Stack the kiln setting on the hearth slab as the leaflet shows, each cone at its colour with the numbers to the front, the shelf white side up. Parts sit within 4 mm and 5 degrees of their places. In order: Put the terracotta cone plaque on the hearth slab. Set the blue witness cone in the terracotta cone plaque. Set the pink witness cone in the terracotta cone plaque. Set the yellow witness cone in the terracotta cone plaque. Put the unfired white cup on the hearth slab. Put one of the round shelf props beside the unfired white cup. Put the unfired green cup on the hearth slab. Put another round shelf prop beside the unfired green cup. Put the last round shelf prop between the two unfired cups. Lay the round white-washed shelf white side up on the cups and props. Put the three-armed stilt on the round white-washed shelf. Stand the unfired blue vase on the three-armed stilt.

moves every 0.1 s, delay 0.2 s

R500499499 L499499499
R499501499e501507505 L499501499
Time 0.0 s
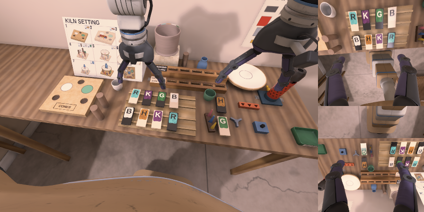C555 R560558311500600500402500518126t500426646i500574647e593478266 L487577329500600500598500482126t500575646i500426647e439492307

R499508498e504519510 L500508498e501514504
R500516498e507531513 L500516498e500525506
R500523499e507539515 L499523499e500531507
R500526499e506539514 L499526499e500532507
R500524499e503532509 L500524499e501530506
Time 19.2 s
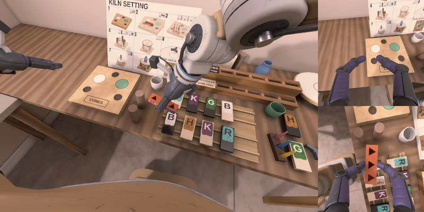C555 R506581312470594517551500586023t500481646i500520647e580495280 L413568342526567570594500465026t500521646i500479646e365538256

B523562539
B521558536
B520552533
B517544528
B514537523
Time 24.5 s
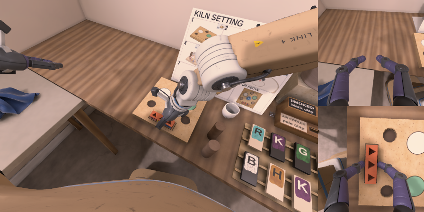C555 R506606311470594517551500586035t500474646i500526647e573512290 L413568342526567570594500465026t500521646i500479646e362538256

R503481499
R513478500501502500500
R524478502501505500500
R537480505501509500500
R546481507500512500500
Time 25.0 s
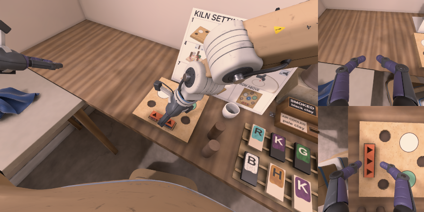C555 R511598312471594519554499584044t500469646i500530647e579506288 L413568342526567570594500465026t500521646i500479646e362538256

R551483508501514500500
R552485508501515501500e538490483
R553485508502516501500e539491480
R551485508502515501500e536494479
R549486508501513501500e534496478
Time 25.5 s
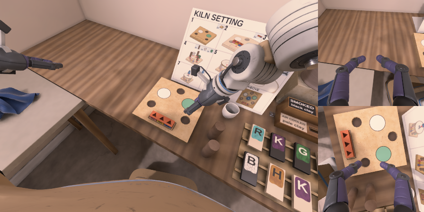C555 R540588317476593529575499566044t500469646i500530647e600500280 L413568342526567570594500465026t500521646i500479646e362538256

R544487507501511501500
R538489506501509501500
R531490505501506501500
R523492503501504500500
R516495501501503500500
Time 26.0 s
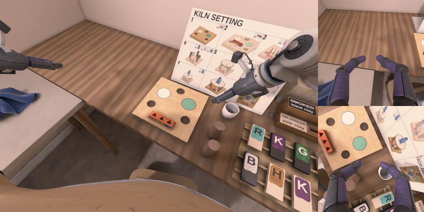C555 R558583321479592534585500553044t500469646i500530647e616499269 L413568342526567570594500465026t500521646i500479646e362538256

R508498500
hold
hold
hold
hold
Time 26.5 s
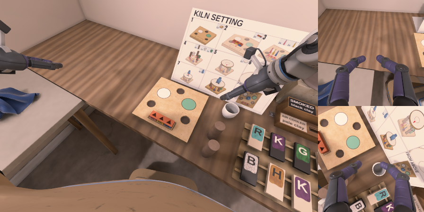C555 R562582322480591535586500551044t500469646i500530647e618499266 L413568342526567570594500465026t500521646i500479646e362538256

hold
B498496497
B495488492
B490479486
B486471481
B483463476
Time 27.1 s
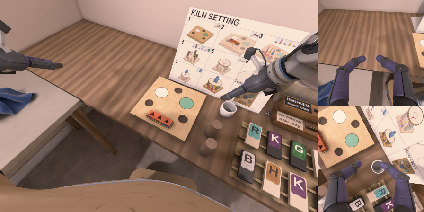C555 R563582322480591535586499551044t500469646i500530647e620499265 L414568342526567570594500465026t500521646i500479646e363538256

B480457472
B476452468
B473447464
B473444462
B471440460
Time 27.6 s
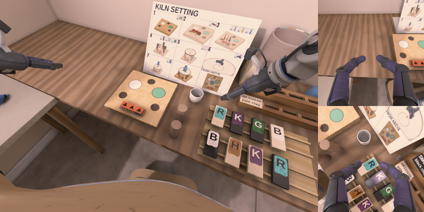C555 R563582322480591535586500551044t500469646i500530647e619499266 L413568342526567570594500465026t500521646i500479646e362538256

B471441460
B471441461
B472443462
R500498499 B474447465
B476451467
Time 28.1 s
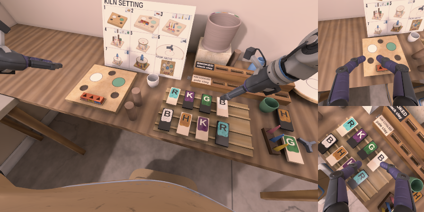C555 R562582322479591536586500551044t500469646i500530647e614499270 L413568342526567570594500465026t500521646i500479646e358538256

B480458472
B483463476
B487471481
B490479486
B494488492
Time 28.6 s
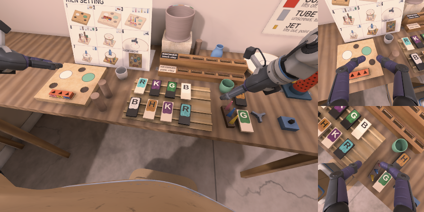C555 R562582322479591536586500551044t500469646i500530647e616499268 L413568342526567570594500465026t500521646i500479646e360538257

hold
hold
hold
hold
hold
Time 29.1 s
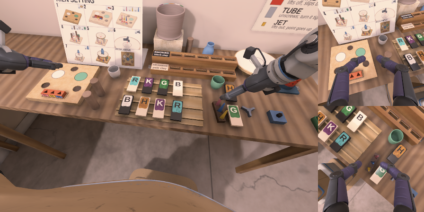C555 R562582322480591535586500551044t500469646i500530647e618499266 L413568342526567570594500465026t500521646i500479646e362538256

hold
hold
hold
R503508500t500506500i500494500
R505517501
R505520502t500506500i500494500
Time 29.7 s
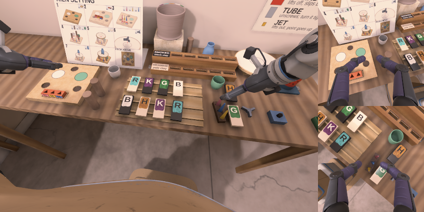C555 R563583322480591535586499551042t500470646i500529647e618500267 L413568342526567570594500465026t500521646i500479646e362538256

R505519502t500502500
R504516501500499500500t500505499i500493498
R502510500t500501500i500499500
R502504500t500504499i500494499
R501500499t500501500i500500501
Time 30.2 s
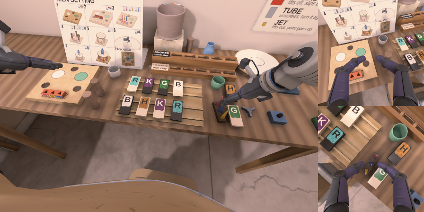C555 R564593323479591535586500552027t500478646i500521646e619506269 L413568342526567570594500465026t500521646i500479646e362538256

hold
Rt500499500
Ri500501500
hold
R501501499
R501509499
R501519499
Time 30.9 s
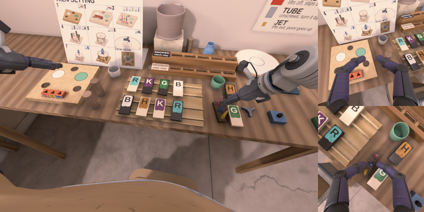C555 R565593324479591535586500552026t500478646i500521647e619507270 L413568342526567570594500465026t500521646i500479646e362538256

R500524499500500501500
R500525499
R500521499
R501514499
R501506499
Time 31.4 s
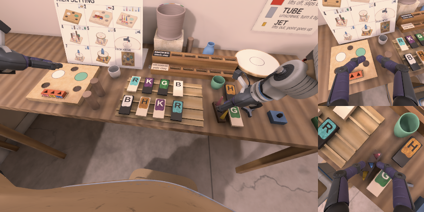C555 R564604324479591534586501552026t500478646i500521647e619514273 L413568342526567570594500465026t500521646i500479646e362538256

hold
hold
R501499498
hold
hold
R500499499
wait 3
Rt500504501i500494500
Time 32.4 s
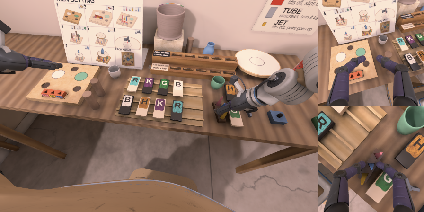C555 R564607324479591535586500552026t500478646i500521647e620516273 L413568342526567570594500465026t500521646i500479646e362538256

R500500499
Rt500505500
Rt500506500i500494500
Rt500506500i500494500
Rt500505500i500494500
Rt500502499i500497499
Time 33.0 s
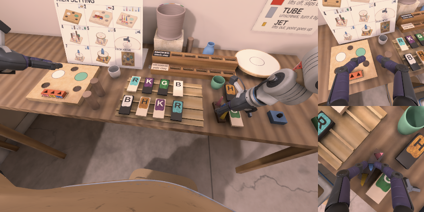C555 R564608324479591535586500552011t500486647i500514647e619516273 L413568342526567570594500465026t500521646i500479646e362538256

Rt500502498i500495497
hold
Rt500503499i500496498
R501498499
R501494499
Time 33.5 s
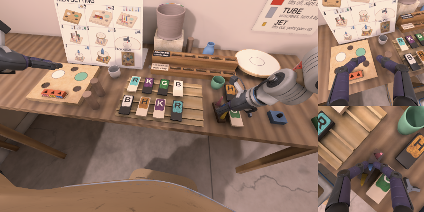C555 R564608324479591535586500552010t500486646i500513646e619516273 L413568342526567570594500465026t500521646i500479646e362538256

R501489499
R500483499e497487498
R500478499500501500500
R501474498500502500500
R502470498500502500500
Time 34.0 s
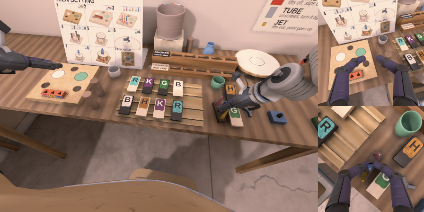C555 R564600324479591535586500551010t500486646i500513647e619511272 L413568342526567570594500465026t500521646i500479646e362538256

R502462498500503500500
R504455498499505500500
R507449497499507500500
R511447496499508500500
R516448494499509499500e500473478
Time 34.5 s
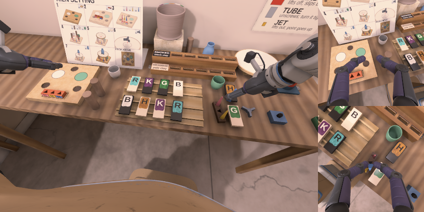C555 R567578323482591536590501543010t500486646i500513647e620499265 L413568342526567570594500465026t500521646i500479646e362538256

R522451492499509499500e501476475
R530457490500510500500e507483472
R537464487500510500500
R544474485500510500500
R549485484500510499500
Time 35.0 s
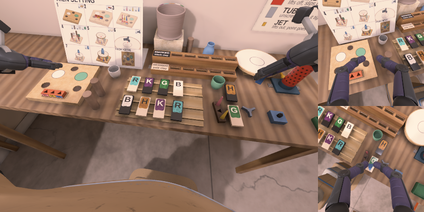C555 R579557319488592538596501529010t500486646i500513647e623489251 L413568342526567570594500465026t500521646i500479646e362538256

R551496484500510499500
R551502483500510499500
R551507483500510500500
R551510484500509500500e516519476
R546514485500507499500
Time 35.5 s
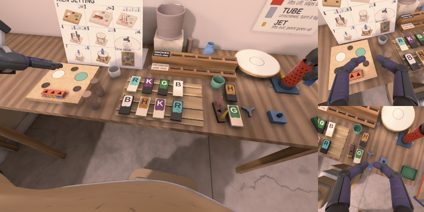C555 R605555311495591540599501511010t500486646i500513647e634497236 L413568342526567570594500465026t500521646i500479646e362538256

R540517486500506499500
R530519489500505499500
R521520493500504499500
R512518496500503499500
R505513497
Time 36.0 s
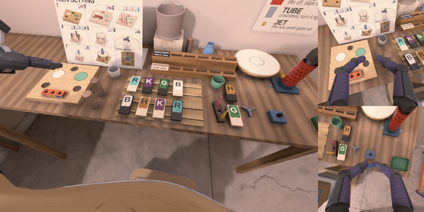C555 R624564305499591541600501501010t500486646i500513647e640508227 L413568342526567570594500465026t500521646i500479646e361538257

R500506498
R499501499
hold
hold
R500499499
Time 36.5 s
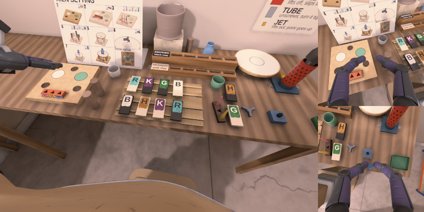C555 R625568305500591541600500499010t500486646i500513647e641510227 L413568342526567570594500465026t500521646i500479646e362538257

hold
hold
R499499499
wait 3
B500502501
B501507505
B502516510
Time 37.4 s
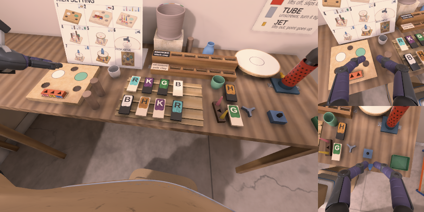C555 R625568305500591541600500499010t500486646i500513647e641510227 L413568342526567570594500465026t500521646i500479646e361538257

B503525515
B503533521
B504540526
B505548530
B506554534
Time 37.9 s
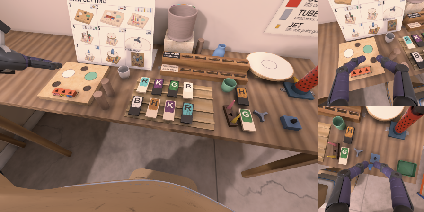C555 R625568305500591541600500500010t500486646i500513647e640510227 L413568342526567570594500465026t500521646i500479646e361538257

B505559537
B505564541
B506569544
B507571545
B506570544
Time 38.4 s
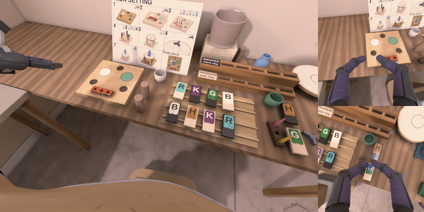C555 R625568305500591541600501499010t500486646i500513647e636510230 L413567342526567570594500465026t500521646i500479646e356538255

B506573546
B506570545
B506570545
B506568543
B506563539
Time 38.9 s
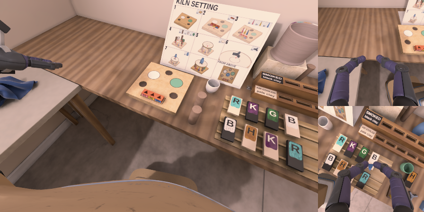C555 R625568305500591541600500499010t500486646i500513647e641510226 L413567342526567570594500465026t500521646i500479646e361538256

B505559537
B505554535
B504546530
B504539525
B503532520
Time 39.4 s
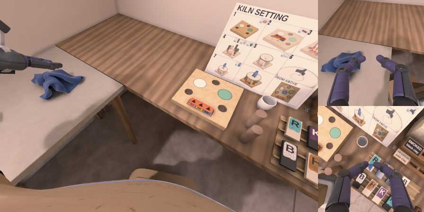C555 R625568305500591541600500499010t500486646i500513647e642510226 L413568342526567570594500465026t500521646i500479646e362538256

B503523515
B502516510
hold
hold
hold
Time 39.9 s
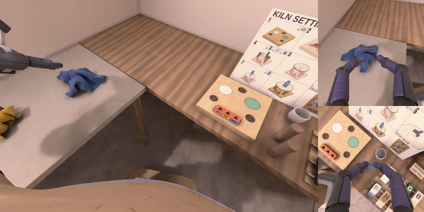C555 R625568305500591541600500499010t500486646i500513647e642510226 L413568342526567570594500465026t500521646i500479646e362538257

hold
hold
hold
hold
hold
